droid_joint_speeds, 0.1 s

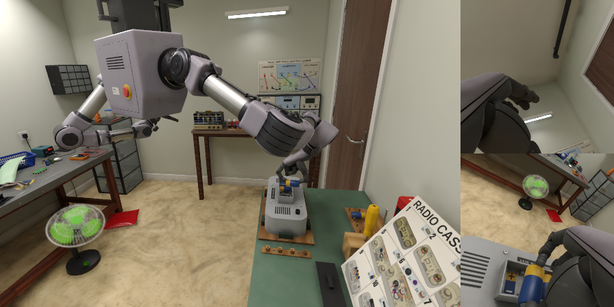R joints -13 64 108 95 -85 -86, 311 -440 162, -3 -7 -100, -17 98 -7, 28, tips 16 18 109, 24 76 109, 5 45 63, -12 43 56, -28 40 51. L joints -52 10 140 10 30 0, 311 270 381, 98 -14 -16, -17 -4 -98, 96, tips 15 12 123, 26 -105 124, 5 -106 125, -16 -106 122, -40 -102 103. Torso joints 587. Base. Camera -431 -802 590, 69 63 -35, 67 -74 -4

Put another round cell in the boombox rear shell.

[0.03, -0.19, 0.06, -0.05, -0.34, -0.51, 0.87, 0.000, 0.000, 0.000, 0.000, 0.000, 0.000, 0.000, 0.000, 0.000, 0.000, 0.000, 0.000, 0.000, 0.000, 0.000, 0.00, 0.02, 0.01, 0.04, 0.00, -0.03, 0.00, 0.000, 0.000, 0.000, 0.000, 0.000, 0.000, 0.000, 0.000, 0.000, 0.000, 0.000, 0.000, 0.000, 0.000, 0.000, 0.000, 0.000, 0.000, 0.00]
